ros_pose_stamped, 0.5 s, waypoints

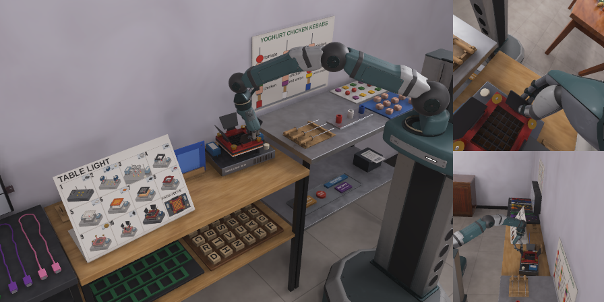R 425 -503 176, -19 -47 -86, 5 87 -48, 11, tips 15 34 124, 24 60 125, 6 60 125. Base. Camera 1295 674 1033, -45 -71 -54, -83 56 -3
pose: {position: {x: 0.4248, y: -0.5031, z: 0.1759}, orientation: {x: -0.045, y: -0.964, z: 0.247, w: 0.086}}
gripper: {position: 0.0111}
thumb: {thumb_x: 0.0151, thumb_y: 0.0339, thumb_z: 0.1244}
index: {index_x: 0.0243, index_y: 0.0601, index_z: 0.1252}
middle: {middle_x: 0.0062, middle_y: 0.0600, middle_z: 0.1253}
base: {forward: 0.0000, left: 0.0000, turn_left: 0.000}

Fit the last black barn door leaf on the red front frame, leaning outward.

pose: {position: {x: 0.4269, y: -0.4962, z: 0.1996}, orientation: {x: -0.041, y: -0.964, z: 0.247, w: 0.085}}
gripper: {position: 0.0118}
thumb: {thumb_x: 0.0151, thumb_y: 0.0339, thumb_z: 0.1246}
index: {index_x: 0.0243, index_y: 0.0604, index_z: 0.1252}
middle: {middle_x: 0.0062, middle_y: 0.0601, middle_z: 0.1255}
